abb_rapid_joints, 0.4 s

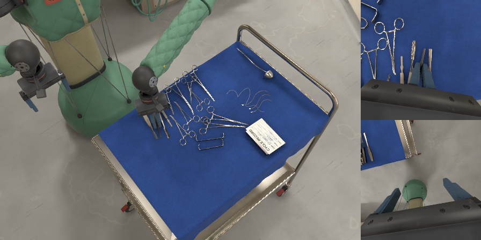R joints 112 60 -93 120 107 -98 61, 637 -281 1096, 0 0 -100, 0 -100 0, 110. L joints 95 28 -101 102 76 -69 55, 821 -20 878, 32 -12 -94, -37 -93 0, 7. Torso joints 567. Camera 1429 -300 2029, -42 27 -86, 61 79 -5
T_ROB_R: MoveAbsJ [111.7,59.7,-92.8,119.5,107.0,-98.3,60.7], vmax, fine, tool0;
T_ROB_R: g_MoveTo 110.0;
T_ROB_L: MoveAbsJ [95.5,28.3,-100.8,101.5,76.1,-69.0,55.3], vmax, fine, tool0;
T_ROB_L: g_MoveTo 7.2;
Set_torso [567.4];

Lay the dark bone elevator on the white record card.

T_ROB_L: MoveAbsJ [96.9,28.7,-99.3,101.6,78.0,-70.7,54.3], vmax, fine, tool0;
T_ROB_L: g_MoveTo 0.1;
